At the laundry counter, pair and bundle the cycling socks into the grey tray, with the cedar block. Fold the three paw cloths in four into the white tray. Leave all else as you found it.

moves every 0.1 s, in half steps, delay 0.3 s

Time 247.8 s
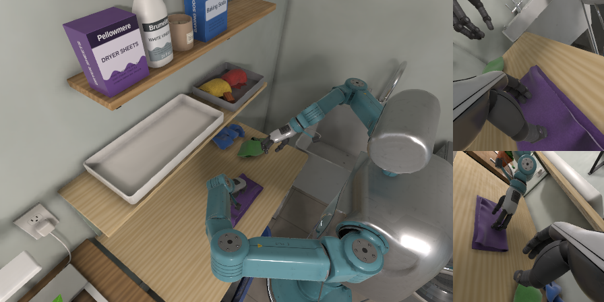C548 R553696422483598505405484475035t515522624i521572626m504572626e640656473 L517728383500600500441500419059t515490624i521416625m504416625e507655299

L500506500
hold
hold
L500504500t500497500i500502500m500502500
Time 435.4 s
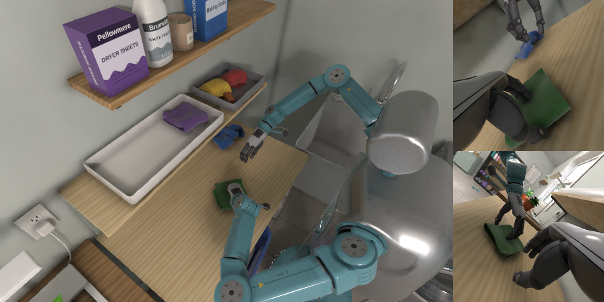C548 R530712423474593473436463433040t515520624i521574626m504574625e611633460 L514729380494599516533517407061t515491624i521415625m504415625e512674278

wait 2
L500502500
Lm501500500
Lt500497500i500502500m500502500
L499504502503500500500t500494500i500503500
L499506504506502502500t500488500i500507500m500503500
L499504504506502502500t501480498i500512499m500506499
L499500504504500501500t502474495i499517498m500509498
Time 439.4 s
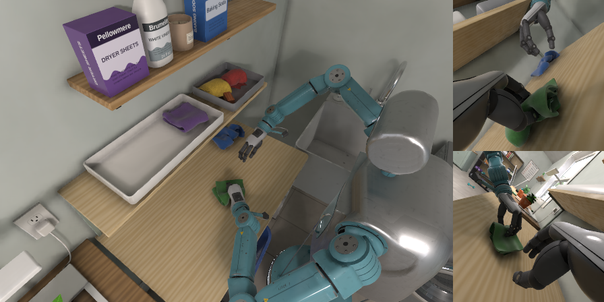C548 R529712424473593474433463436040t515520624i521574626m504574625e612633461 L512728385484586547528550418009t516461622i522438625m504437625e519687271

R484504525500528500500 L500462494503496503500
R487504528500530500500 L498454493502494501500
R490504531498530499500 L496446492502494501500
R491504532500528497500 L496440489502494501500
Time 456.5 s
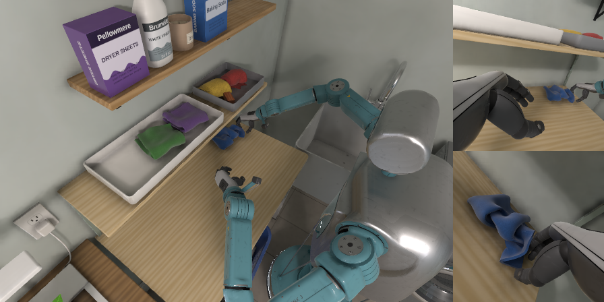C548 R528729486489599505410488541029t515525625i521569625m504569626e622655469 L513683378542560568584502446041t515481624i521425626m504425625e519671261

hold
hold
hold
hold
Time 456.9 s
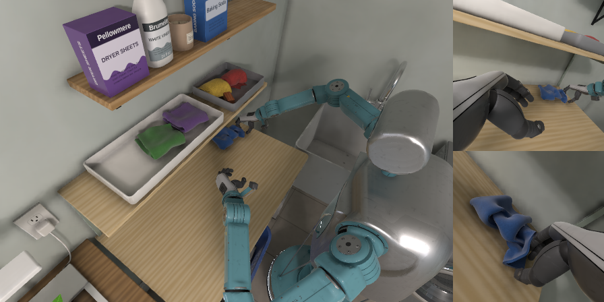C548 R528729485489599505410488541029t515525625i521569625m504569626e621655469 L514686379547553570583499445041t515481624i521425626m504425625e520673260

R500504500502498501500
R498510499
R498510499500498500500
R497506500
R499508502
hold
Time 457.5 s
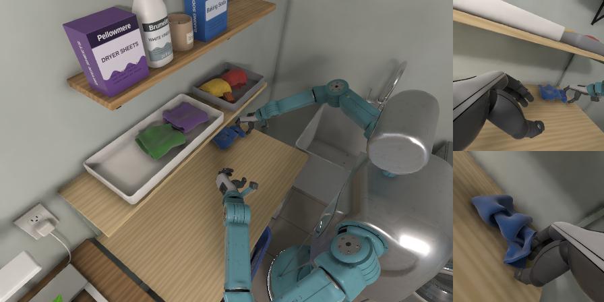C548 R528730485489599505409487540029t515525625i521569625m504569626e621656469 L514686379547553570583499445041t515481624i521425626m504425625e520673260

L499502502
Rt500503500i500498500m500498500
R499506502502500501500t501505499m500498499
R499506502503500503500t501510498i500495499m500497499
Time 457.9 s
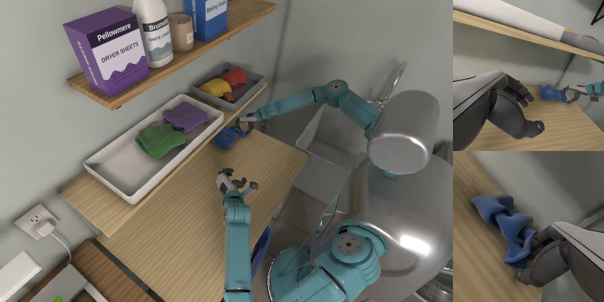C548 R527730485489599505409488540029t515524625i521569625m504569626e621656469 L515686379547553570583499445041t515481624i521425626m504425625e520673260

R496506502503500505500t502516496i500492498m500495498
R496504502t502518495i499489497m500494498
R496502502502500504500t501514496m500495499
R496502502502500504500i500494498m500496499
R496504502503500505500t500506499i500495499m500497500
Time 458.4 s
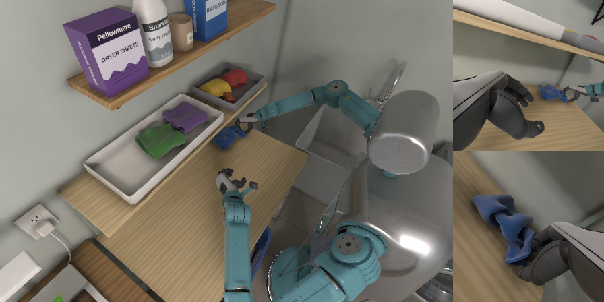C548 R527731485487599506409486539016t516533623i521563624m504565624e621657469 L514687380547553570583499445041t515481624i521425626m504425625e520673260

R496502502503500505500t500506498i500494498m500497500
R496502502500500506500t500507498i500493498m500497500
R497504503500500506500t501508497i500492498m500497499
R497504503502500504500m500497499
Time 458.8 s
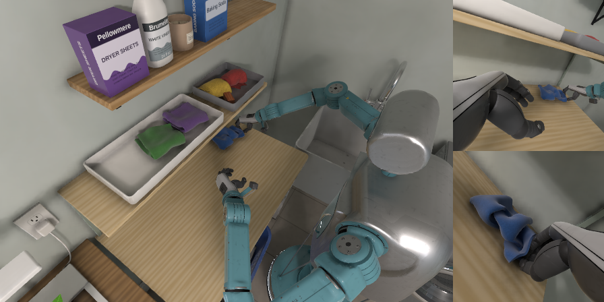C548 R526731486484598508410482539000t517543621i521558623m504559623e622658469 L514686379547553570583499445041t515481624i521425626m504425625e520673260

R499504502502500504500t501508497i499493498
Ri499494498m500498500
Rt501506498
R499506502i500493498m500498500
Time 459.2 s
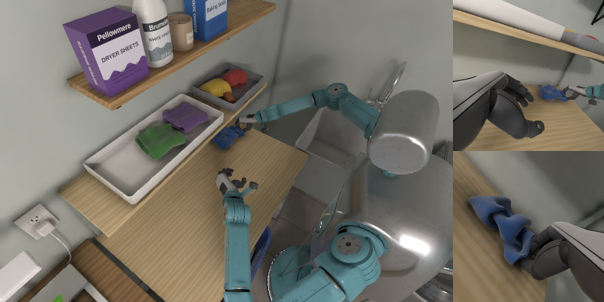C548 R525731486480598509410478539000t516547620i521555623m504556623e623660469 L514686379547553570583499445041t515481624i521425626m504425625e520673260

Rt501507498
Ri500492497m500498500
Ri499492497
Rt502508497i499491497m500498500
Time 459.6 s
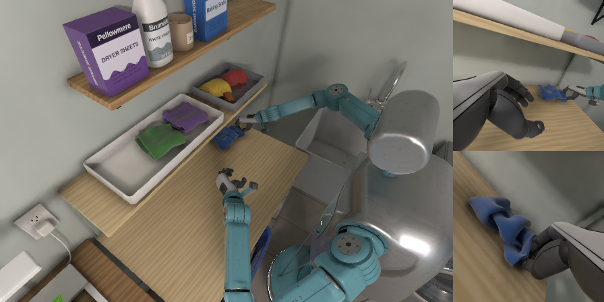C548 R525731486479597509411477539000t515547620i521555624m504554623e623661469 L514686379547553570583499445041t515481624i521425626m504425625e520673260

hold
R500500500500500500500m500498499
R503498500t502509497i500490496m500497499
R504498501500500497500
R507490501
R510480498t502509496
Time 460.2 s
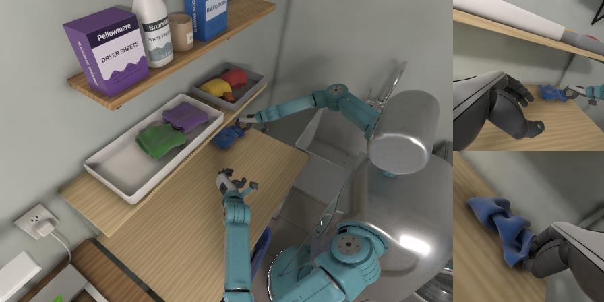C548 R525731486478597509411476538000t515548621i521555624m504553623e623661469 L514686379547553570583499445041t515481624i521425626m504425625e520673260

R510474498500502500500i498490496
R510474495
R513474488
R518472481498500499500m501497499
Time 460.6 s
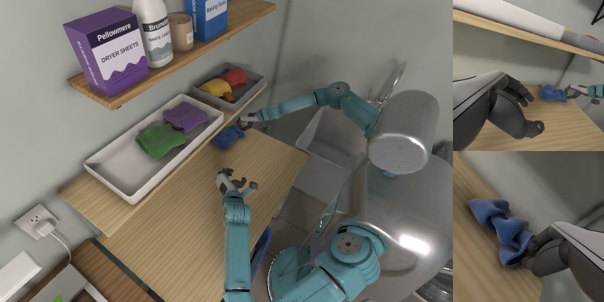C548 R526728486479597509411477539000t515548621i522554624m504552624e625659470 L514686380547553570583499445041t515481624i521425626m504425625e520673260

R525472477
R522478477t501495504i500498501m500498502
R510490488
Rt501497503i500496501m500496501
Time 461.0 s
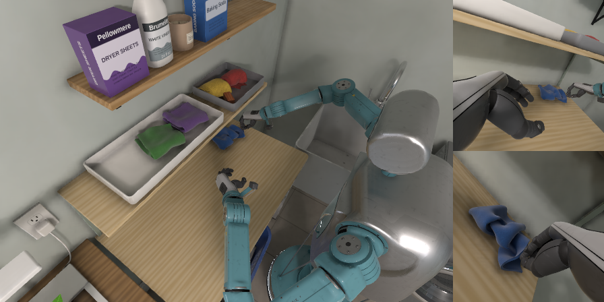C548 R530722483480598509411478540000t514548621i521555625m504552624e629656471 L514686380547553570583499445041t515481624i521425626m504425625e520673260

Rt500502501i500493499m500495500
Rt500501500i500496499m500500499
R500500503t500494501i500504500m500509501
R499500504t501485500i500515501m500517500
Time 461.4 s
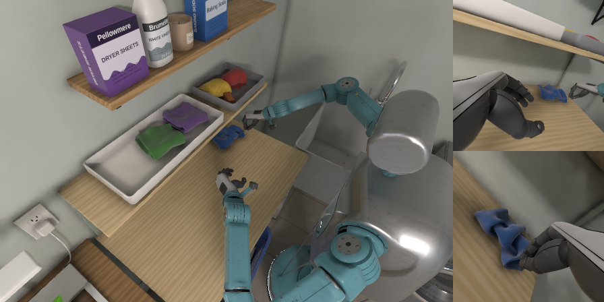C548 R532720481480598509411478540000t515544625i521554627m504550626e632654472 L514686380547553570583499445041t515481624i521425626m504425625e520673260

R498502509t501477499i501522499m500518500
R495502512500498497500i500518498m500517498
R496504515i500511498m500511499
R493504518498498496500
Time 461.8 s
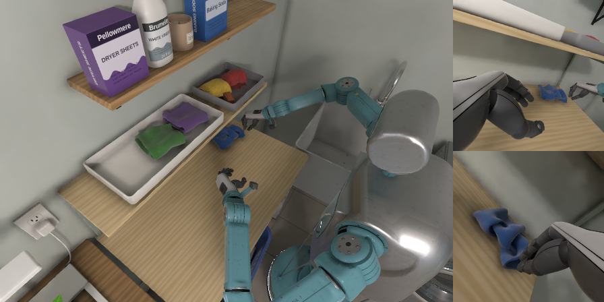C548 R532720481480598509411478540011t515535626i521560628m504561626e632654472 L514686380547553570583499445041t515481624i521425626m504425625e520673260

R492506519498498496500m500502500
R489506519498498496500
R490510521497498495500
R489508519498498496500
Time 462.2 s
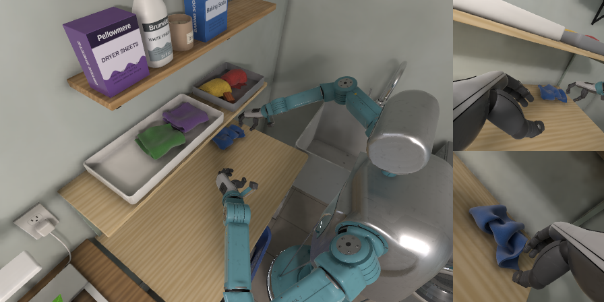C548 R531721485482598507410481538041t515519625i521575625m504575625e630654472 L514686380547553570583499445041t515481624i521425626m504425625e520673260

R487508518498498496500
R488508514498498496500
R490506512498500496500
R492506509500500497500
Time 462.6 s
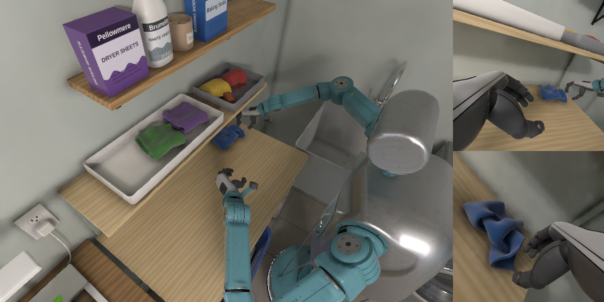C548 R528723489486599506409485537041t515519625i521575625m504575625e626653470 L514686380547553570583499445041t515481624i521425626m504425625e520673260

R496504507
hold
R499500502
hold
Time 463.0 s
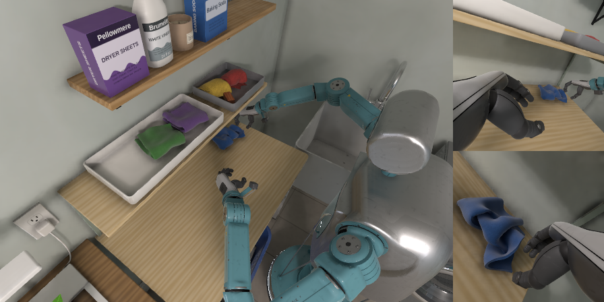C548 R527724491488599505408487537041t515519625i521575625m504575625e621654469 L514686380547553570583499445041t515481624i521425626m504425625e520673260

R500500500498500499500
R500500500
hold
hold
hold
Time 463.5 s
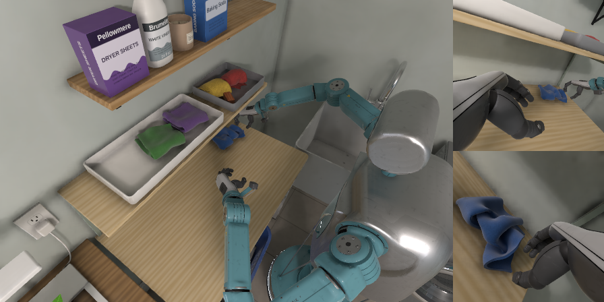C548 R526725492489599504408488537041t515519625i521575625m504575625e621654469 L514686380547553570583499445041t515481624i521425626m504425625e520673260

R498502499
R494506498500498497500
R493508496
R493508496500498497500
R491508495498496496500
R491510495498496496500
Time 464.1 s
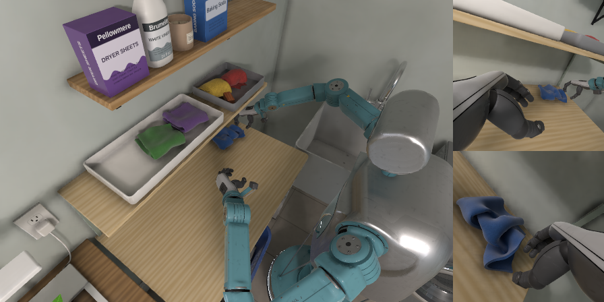C548 R526725491489599504408489536041t515519625i521575625m504575625e620654468 L514686380547553570583499445041t515481624i521425626m504425625e520673260

R490510497498498496500
R490506494500498497500
R489506491500498497500
R491506492500498497500
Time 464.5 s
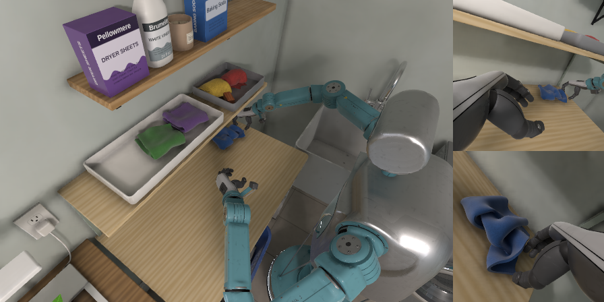C548 R524727490492600503406492534041t515519625i521575625m504575625e617656467 L514686380547553570583499445041t515481624i521425626m504425625e520673260

R489506491498498496500
R491504492
R494502492500498497500
R495502496
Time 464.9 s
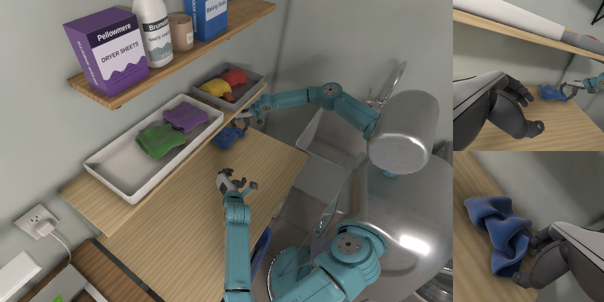C548 R522728489494600502406494533041t515519625i521575625m504575625e614658465 L514686380547553570583499445041t515481624i521425626m504425625e520673260

R497502497
R498502499
hold
hold
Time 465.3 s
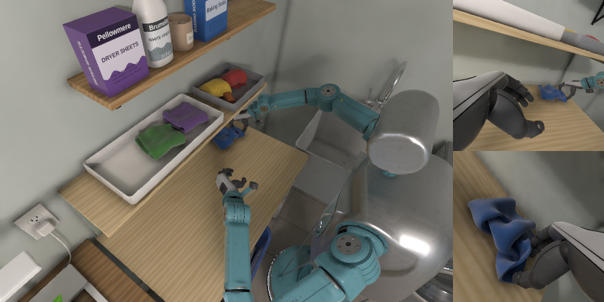C548 R521729487497600501405496532041t515519625i521575625m504575625e612658464 L514686380547553570583499445041t515481624i521425626m504425625e520673260

hold
R500502500
R500504500
R500506500
R500506500
R500506500
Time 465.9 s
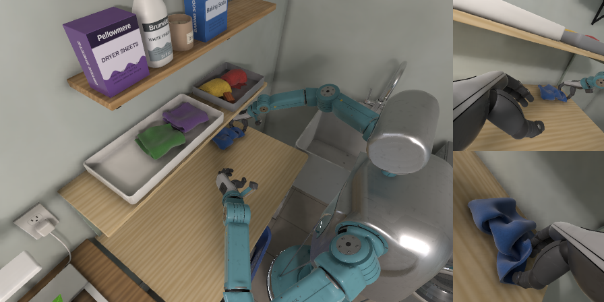C548 R520729487497600501405496532041t515519625i521575625m504575625e612659464 L514686380547553570583499445041t515481624i521425626m504425625e520673260

R500506500
hold
R500506500
hold
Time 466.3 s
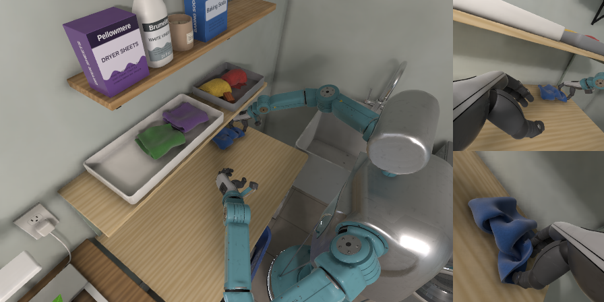C548 R520730487496600501405496532041t515519625i521575625m504575625e611659464 L514686379547553570583499445041t515481624i521425626m504425625e520673260

Rt500502500i500498500m500498500
Rt500506499m500499500
R500508500t501511498i500494499m500497499
Rt501515497i500492499m500496499
Rt501514497i500492498m500495499
Rt501512497i499492498m500495499
Rt500506499i500495499m500496500
Rt500500501i500499501m500498500
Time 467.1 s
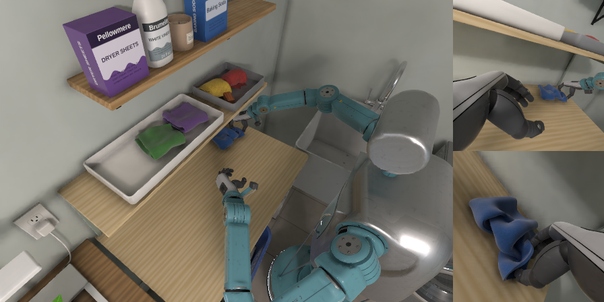C548 R520731487497600501405496532028t516527623i521569624m504572624e611659464 L514686379547553570583499445041t515481624i521425626m504425625e520673260

R500504500t500496502i500502501m500500501
Rt499495502i500502501m500500501
R502506501t499495502
Rt499495502i500502501
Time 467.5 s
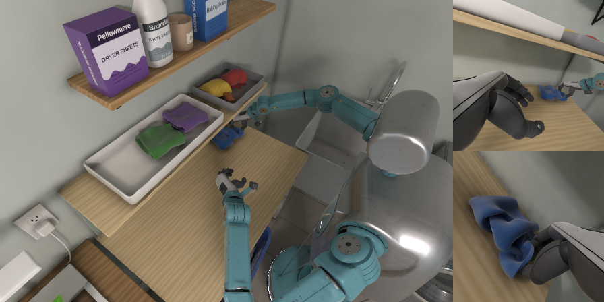C548 R520731487496600502405496532014t516536622i521564624m504567624e611660464 L514686379547553570583499445041t515481624i521425626m504425625e520673260

Rt500495502
Rt500494502i500502501
Rt499492502i500503501m500501500
Rt499490502i500504501
Rm500502500
Rt500490501
R502508501t500492501i501500500m500499500
Rt500492501
R503506500t500500501i500498500m501500500
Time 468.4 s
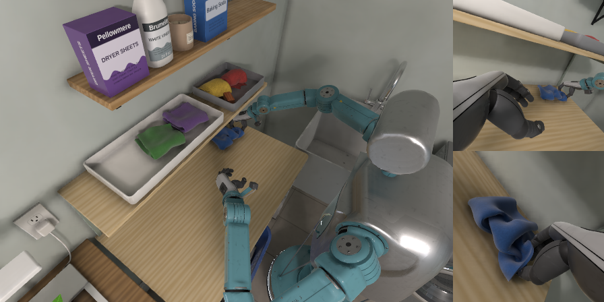C548 R520731487496600501405496532022t515531623i521567625m504568625e611659464 L514686379547553570583499445041t515481624i521425626m504425625e520673260

Rt500506499i499496499m500499499
R503508500t501510498i499493498m500498499
hold
Rt501507498i500495499m500498500
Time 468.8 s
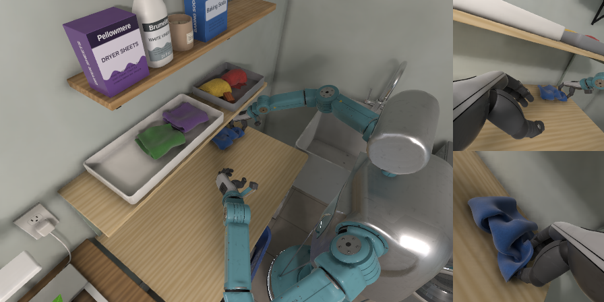C548 R520730487496600501405496532024t515529624i521567625m504568625e611659464 L514686379547553570583499445041t515481624i521425626m504425625e520673260

Rt501509497i500494498m500497499
Rt501509497i500494498m500496499
Rt501509497i500494498m500496499
R500504500t501507498i500494499
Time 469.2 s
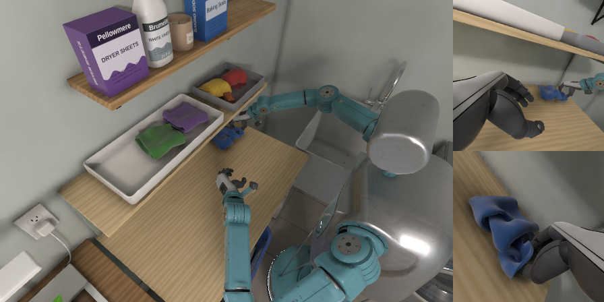C548 R520731487496600501405496532011t516537622i521561624m504565624e611660464 L514686379547553570583499445041t515481624i521425626m504425625e520673260

R500506500t501507498m500498500
hold
Rt501505499
R500508500t501506499m500499501
Ri500494498m500498500
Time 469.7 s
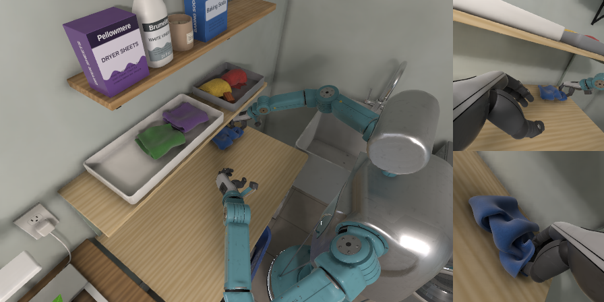C548 R520731487496600502405496532003t516542621i521558624m504560623e611660464 L514686379547553570583499445041t515481624i521425626m504425625e520673260

Rt501508497i499492498
Rt501510496m500497499
R500506500i499491497
Ri500491497
Rt502511496
Rm500497499
hold
Ri499490497
R500508500
Rt501512496
Rm500497499
Ri500490496
hold
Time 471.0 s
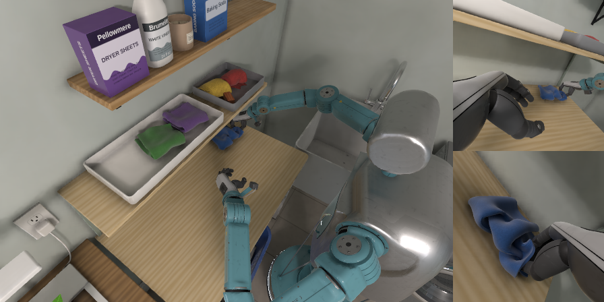C548 R520731487496600502405496532001t516542622i521557625m504558624e611660464 L514686379547553570583499445041t515481624i521425626m504425625e520673260

Rt501513495i499489496
hold
Rt501513495
Rm501496499
R499502502500500500500
R502502501
R506504500500502500500
R508498499502504501500
R510492498502504504500i500488496
R514486496502506507500
